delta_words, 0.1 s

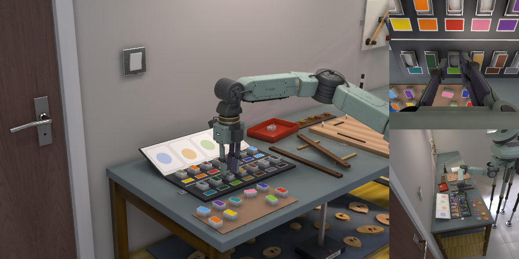R 100 645 1427, 0 100 0, 78 -1 62, 27. Base. Camera 685, 0 34 94, 100 1 0

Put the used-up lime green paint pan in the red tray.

R down 10 tipaway 0 B500500500
